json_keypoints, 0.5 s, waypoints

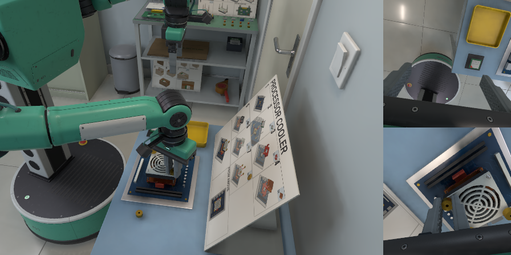R 696 -225 79, 1 -1 -100, -99 17 -1, 16. L 560 94 225, 0 0 -100, 26 -97 0, 110. Camera 909 -684 675, -26 71 -66, 93 37 4
{"right": {"points": [695.3, -224.6, 198.9, 714.0, -228.4, 79.1, 678.7, -222.4, 78.8]}, "left": {"points": [560.4, 94.2, 345.3, 576.6, 31.1, 225.3, 543.0, 156.7, 225.2]}}

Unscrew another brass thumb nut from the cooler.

{"right": {"points": [695.5, -223.8, 198.8, 704.2, -212.7, 78.7, 688.6, -236.8, 78.8]}, "left": {"points": [560.4, 94.2, 344.8, 576.6, 31.2, 224.9, 543.0, 156.8, 224.8]}}
